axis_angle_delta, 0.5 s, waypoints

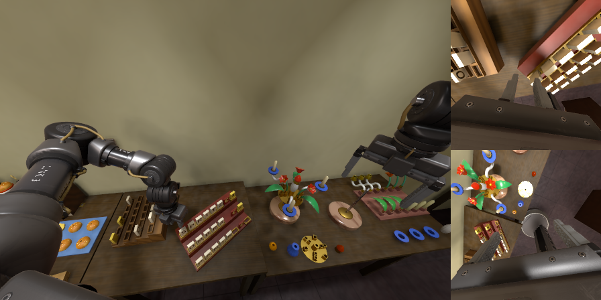R 450 -291 466, 0 0 -100, -59 -80 0, 110. L 376 278 160, 0 -1 -100, -9 -100 1, 31. Camera 134 19 772, 76 17 -62, 22 -97 0

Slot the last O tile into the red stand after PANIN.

right position: 0.0 0.1 0.0; rotation: -0.78 -0.58 0.23 0.1
left position: -4.0 18.1 -1.5; rotation: 0.01 0.01 1.00 26.6
